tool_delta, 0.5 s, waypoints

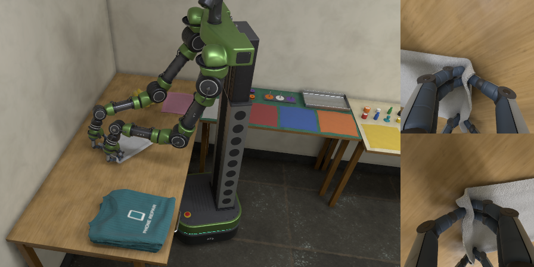R -526 1335 1402, 18 98 8, 69 -18 70, 7, tips 0 -10 140, 12 14 143, -12 14 143. L -423 1335 1299, 8 98 18, -71 18 -68, 1, tips 0 7 138, 12 -12 143, -12 -11 142. Base. Camera 2113, 3 65 76, 100 -5 0

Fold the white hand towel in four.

R500506503493500500493t500513495i500488497m500487496 L501494502507500501499t500492498i500512498m500510498 B500500500
